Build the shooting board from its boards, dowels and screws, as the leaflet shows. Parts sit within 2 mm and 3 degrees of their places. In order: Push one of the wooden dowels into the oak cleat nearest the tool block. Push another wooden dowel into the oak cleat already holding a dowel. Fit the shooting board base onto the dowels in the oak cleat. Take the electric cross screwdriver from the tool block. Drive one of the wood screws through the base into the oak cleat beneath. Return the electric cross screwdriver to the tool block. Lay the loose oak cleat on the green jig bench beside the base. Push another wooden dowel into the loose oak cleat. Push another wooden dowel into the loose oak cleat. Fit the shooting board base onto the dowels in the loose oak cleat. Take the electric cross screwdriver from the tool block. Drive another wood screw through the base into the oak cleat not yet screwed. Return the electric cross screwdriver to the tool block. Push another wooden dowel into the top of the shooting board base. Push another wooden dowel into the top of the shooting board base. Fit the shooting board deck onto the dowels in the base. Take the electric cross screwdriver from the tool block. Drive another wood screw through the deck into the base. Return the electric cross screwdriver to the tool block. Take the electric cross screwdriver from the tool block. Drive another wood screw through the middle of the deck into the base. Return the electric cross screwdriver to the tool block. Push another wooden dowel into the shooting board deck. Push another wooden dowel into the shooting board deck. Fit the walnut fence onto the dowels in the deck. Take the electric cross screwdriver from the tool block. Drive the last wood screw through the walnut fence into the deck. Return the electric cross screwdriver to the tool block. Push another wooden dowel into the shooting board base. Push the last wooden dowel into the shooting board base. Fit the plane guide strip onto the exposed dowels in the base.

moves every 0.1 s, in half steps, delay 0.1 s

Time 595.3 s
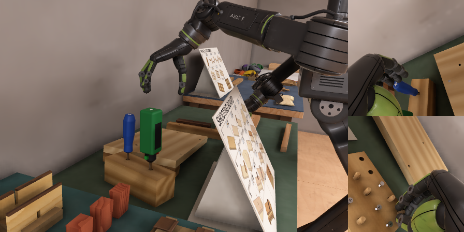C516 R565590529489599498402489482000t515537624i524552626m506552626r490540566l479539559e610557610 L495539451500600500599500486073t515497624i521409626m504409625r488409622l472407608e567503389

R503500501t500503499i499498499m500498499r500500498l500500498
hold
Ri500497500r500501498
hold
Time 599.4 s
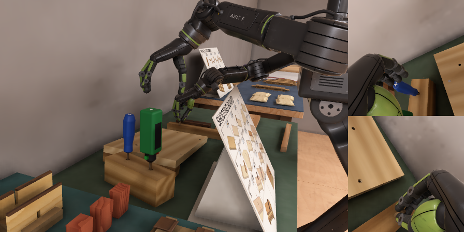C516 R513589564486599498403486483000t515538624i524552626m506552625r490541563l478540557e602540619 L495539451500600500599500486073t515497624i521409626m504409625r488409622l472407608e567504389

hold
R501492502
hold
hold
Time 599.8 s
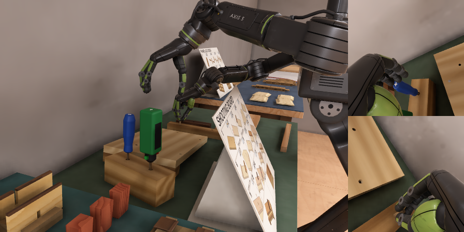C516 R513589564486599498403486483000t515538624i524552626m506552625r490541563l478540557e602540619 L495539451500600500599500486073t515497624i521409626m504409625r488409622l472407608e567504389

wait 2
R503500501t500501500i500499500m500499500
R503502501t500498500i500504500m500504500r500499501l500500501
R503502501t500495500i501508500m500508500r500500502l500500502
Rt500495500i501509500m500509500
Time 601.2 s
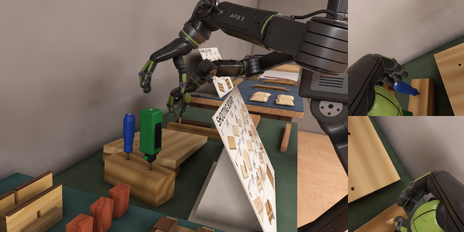C516 R509584564496600500402496482015t515532624i524562626m506562625r490540566l479539559e596536617 L495539451500600500599500486073t515497624i521409626m504409625r488409622l472407608e567504389

R496496501
hold
hold
hold
R504506499502500499500
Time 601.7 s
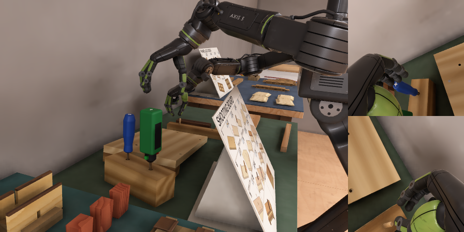C516 R508584564500600499402500482015t515532624i524562626m506562625r490540566l479539559e593534615 L495539451500600500599500486073t515497624i521409626m504409625r488409622l472407608e567504389

R506514498
R506514498
R504512500500502500500
R505514502
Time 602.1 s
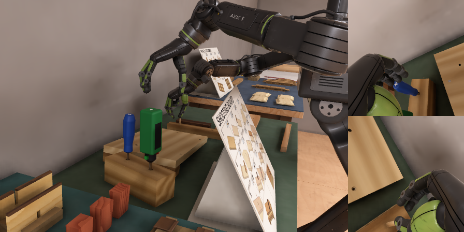C516 R508586563500600500402500482015t515532624i524562626m506562625r490540566l479539559e593535615 L495539451500600500599500486073t515497624i521409626m504409625r488409622l472407608e567504389

R505520502e499502498
R505526502501500497500
R506530504
R507536506
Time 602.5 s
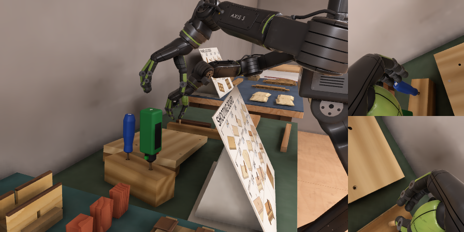C516 R508588563500600501402501483014t515533624i524562626m506562625r490540566l479539559e593536614 L495539451500600500599500486073t515497624i521409626m504409625r488409622l472407608e567503389

R507540506
R507542506t501498501
R507544506501500497500
Rt501497502
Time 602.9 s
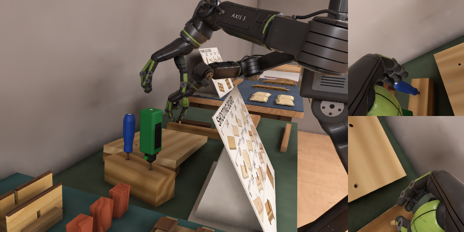C516 R509589563500600500402500483013t515533623i524562626m506562625r490540566l479539559e593536614 L496538451500600500599500486073t515497624i521409626m504409625r488409622l472407608e567504389

hold
R507540506
hold
R507538506t501496502
R506522504
R509502501t501495502
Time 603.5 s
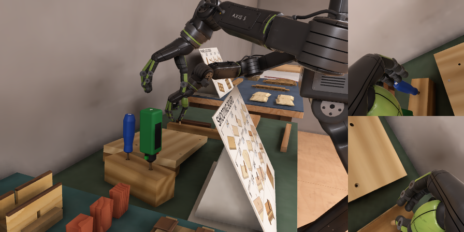C516 R509589563501600500402501482013t515534624i524562626m506562625r490540566l479539559e593536614 L496538451500600500599500486073t515497624i521409626m504409625r488409622l472407608e567504389

R529480481499500503500
R555460458498500507500t501495501
R577460442499500509500t500501499
R590478432500500506500e517514506
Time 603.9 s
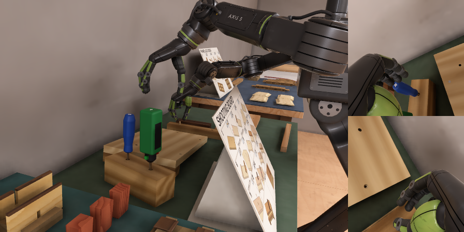C516 R514586559500600500402500483018t516529626i524562626m506562625r490540566l479539559e595536616 L494539451500600500599500486073t515497624i521409626m504409625r488409622l472407608e567504389

R593490434500500504500t499502499e515518499
R590492432500500504500e510524492
R588494433500500504500e505530483
R594494431498498505500e502534476
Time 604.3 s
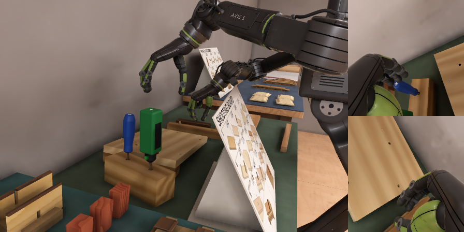C516 R535582543495600500402495483015t515532625i524562626m506562625r490540566l479539559e599542615 L495539451500600500599500486073t515497624i521409626m504409625r488409622l472407608e567503389

R593490434498498505500e499536468
R591492434500500504500e491538459
R584494439500500504500e487536454
R572498448500500504500
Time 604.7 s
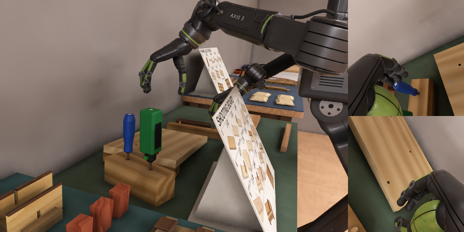C516 R552581530491600499402491483015t515532625i524562626m506562625r490540566l479539559e598548610 L495539451500600500599500486073t515497624i521409626m504409625r488409622l472407608e567503389

R546510468
R522522485
R508518497
R504506500500498500500
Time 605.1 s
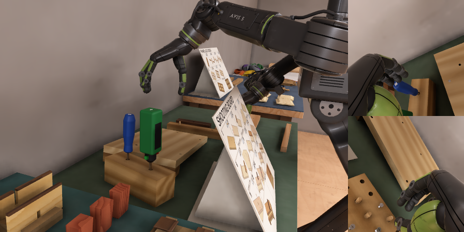C516 R563583522489599499402489483015t515532625i524562626m506562625r490540566l479539559e598555603 L495539451500600500599500486073t515497624i521409626m504409625r488409622l472407608e567503389

hold
hold
R503512501
R501528502t500506500i500494500m500495500
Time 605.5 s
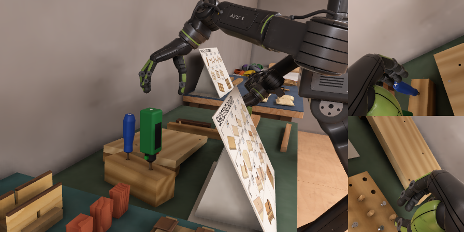C516 R563584522489599498402489482015t515532625i524562626m506562625r490540566l479539559e599555603 L495539451500600500599500486073t515497624i521409626m504409625r488409622l472407608e567503389

R503532503
R503526503t500506500i499494500m500495500
R503516501t500505500i499493500m500495500
Rt500505500m500495500
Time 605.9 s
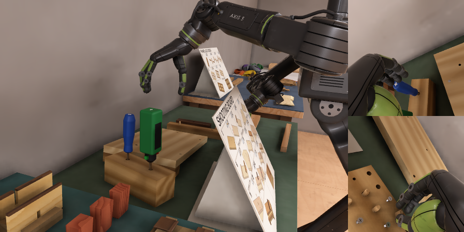C516 R563590523489599498402489482004t515537625i524556626m506557625r490540566l479539559e602557604 L495539451500600500599500486073t515497624i521409626m504409625r488409622l472407608e567503389

Rm500495500
Rt501504499i500497499m500499499r500500499
Rr500500498l500500499
Rl500500498
